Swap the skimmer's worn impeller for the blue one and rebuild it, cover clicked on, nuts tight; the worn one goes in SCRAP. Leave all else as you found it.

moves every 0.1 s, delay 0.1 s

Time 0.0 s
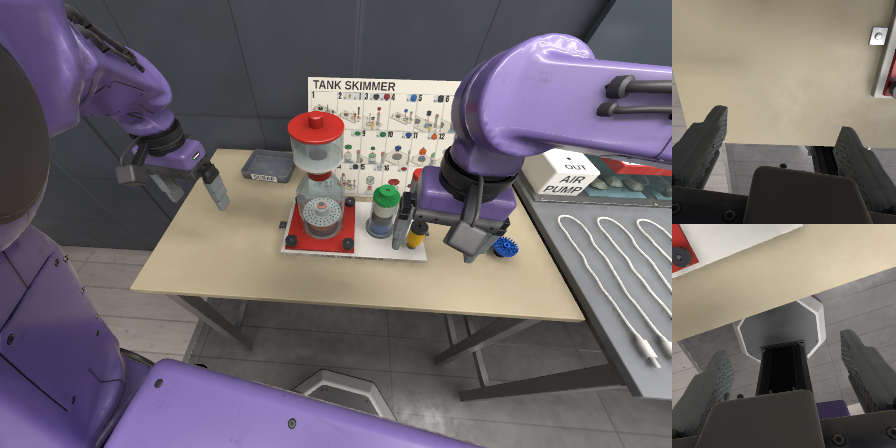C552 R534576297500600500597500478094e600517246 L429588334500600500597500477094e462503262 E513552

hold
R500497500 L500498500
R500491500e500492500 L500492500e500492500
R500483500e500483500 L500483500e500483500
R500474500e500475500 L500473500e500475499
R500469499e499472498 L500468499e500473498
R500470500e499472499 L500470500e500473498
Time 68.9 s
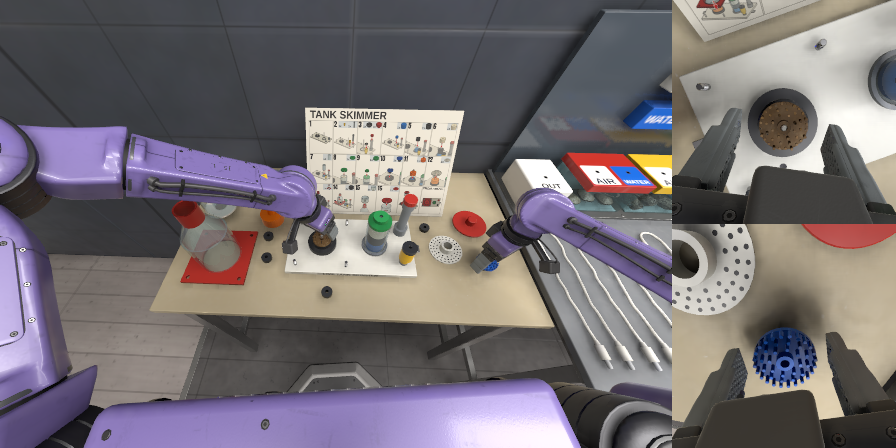C554 R598643322500600500589500546071e631572246 L489629339518594529584501446071e414534291 E497554

hold
L499510500
L499519500500500499500
L499525500
L500524500
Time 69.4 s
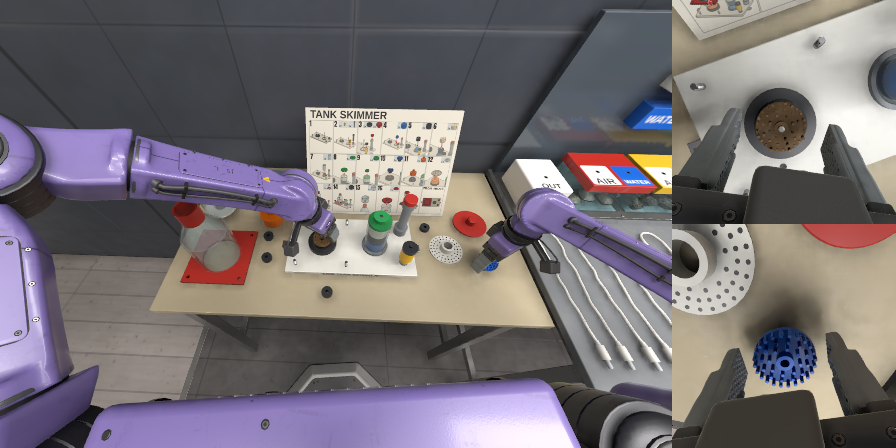C554 R598643321500600500589500546071e631572246 L489634339519594529584500446071e415536293 E497554

L500516499
hold
hold
hold
hold
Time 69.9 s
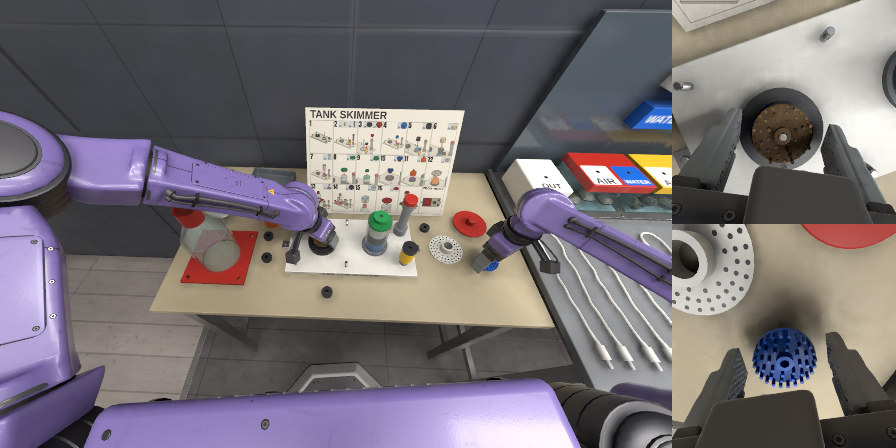C554 R598643322500600500589500546071e631572246 L489638339519594529584500446071e416538294 E497554

R500500500500500500460 L500500501500500500460
R500500500500500500460 L500500500500500500460
R500499500500500500460 L500500500500500500460
R500499500500500500490 L500500500500500500490
R499498500500500500490 L500498500500500500490
R498489499500500500490 L500487500500500500490e495497497
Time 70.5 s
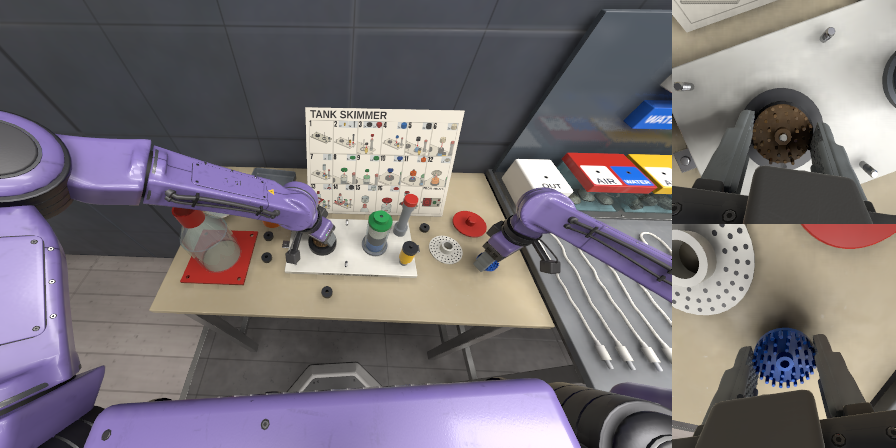C554 R598643321500600500589500546050e631572246 L489638339519594529584500446051e416538294 E497554

R493479497 L500474500e491491493
R480469493 L500462500e489486489
R465465487 L498458501e489484487
R451465484 L490461509e487491489
R443467484 L481472521
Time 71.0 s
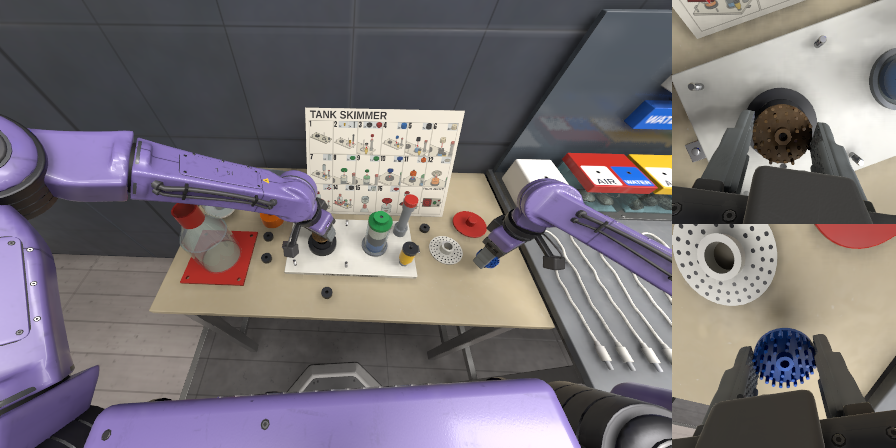C554 R590632319500600500589500546050e631571246 L489629339519594528584499446051e412534290 E497554

R437469487 L469487535
R435472490 L462499547
R433474493e486484547 L457503553e483527506
R432475496e480482553 L455503555
R431477499 L454504555
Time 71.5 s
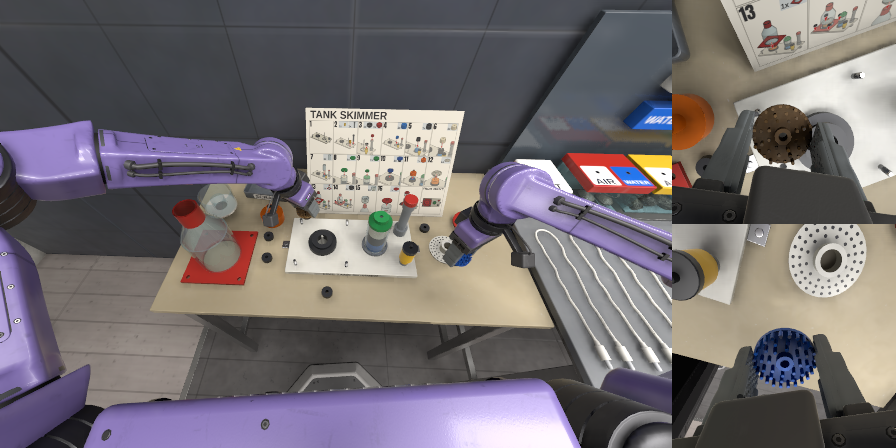C554 R563619314501600500589499546050e626565264 L475624357519594528584499446051e404542291 E497554

R430478503 L455504555
R430481508 L455505555
R430483512e451476555 L456505555
R430486516e446481551 L456505555
R430489520e443486546 L458505552
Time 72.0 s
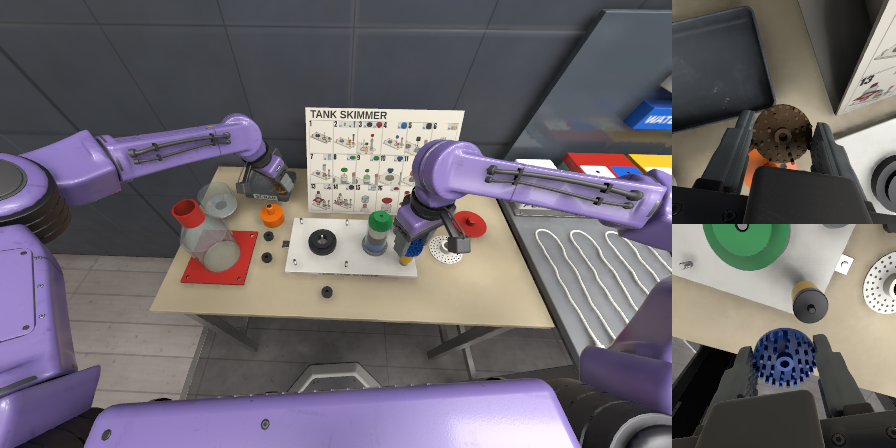C554 R533611317501600499589499546050e608553289 L455626381519594528584499446051e405554296 E497554

R431494524e439490541 L465504544
R433500528e438494535 L474503533
R435507531e438501530 L486501519
R439515533e438511526
R447528531 L500499502
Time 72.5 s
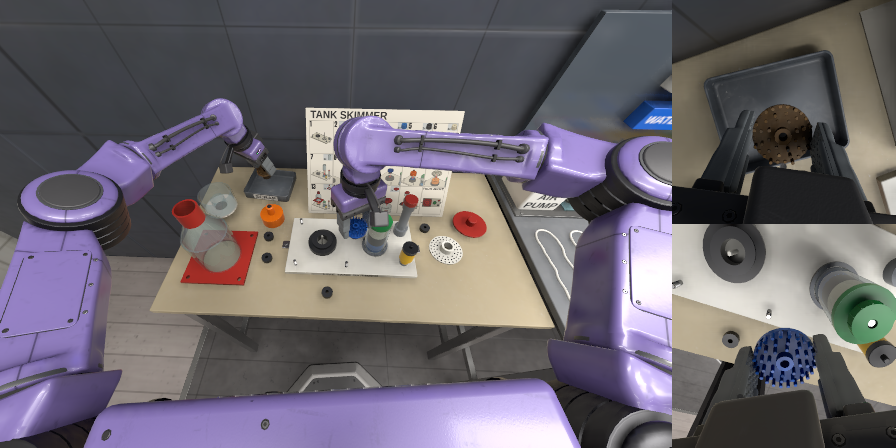C554 R504610328501600499589500546050e580552304 L443627397519594528584499446051e413562300 E497554

R457538527
R472541519
R485537511e484523506
R494524505
R499512502
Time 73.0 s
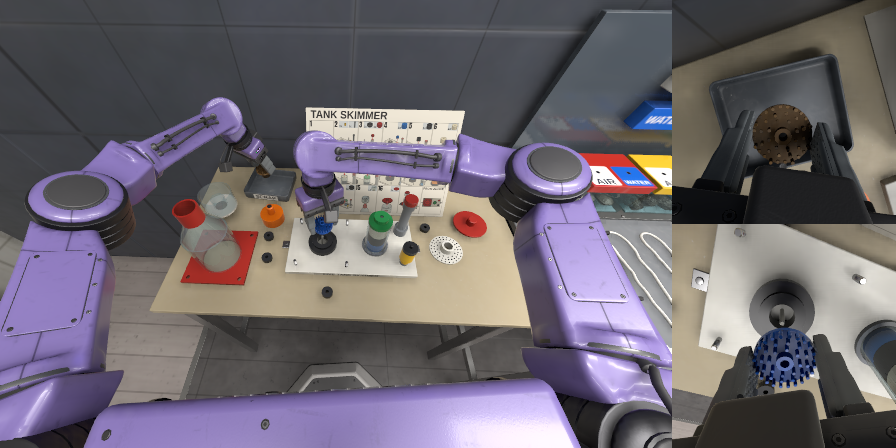C554 R489625337501600499589500546050e567561309 L443627397519594529584500446051e413562300 E497554

hold
hold
hold
R500501501 L501509499
R499504501 L502518498
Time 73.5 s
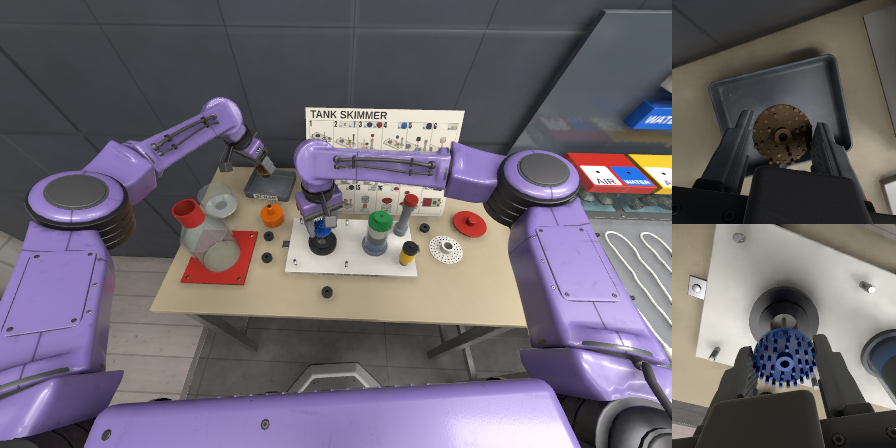C554 R489627338500600500589500546050e567561309 L443628397519594529584500446051e413563300 E497554

R499510501 L503525498
R499516500 L503526499
R500513500 L502526499
L501524499
L500516499
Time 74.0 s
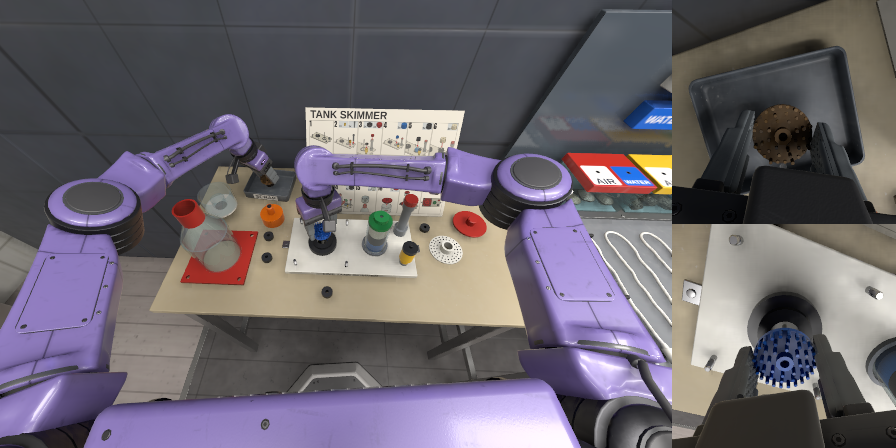C554 R488631338500600500589500546050e566563310 L444639396519594529584500446051e414567301 E497554

L500508500
hold
hold
R500510500
R500518500
R500525500e499514501
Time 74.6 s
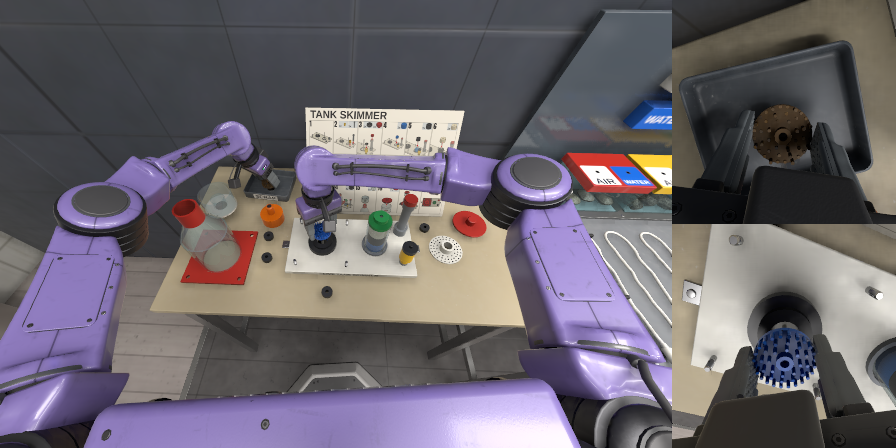C554 R488632339500600500589500546050e566564310 L444641396519594529584500446051e414569302 E497554

R500527499e500518501
R500528499
R500526500
R500520500
R500513499
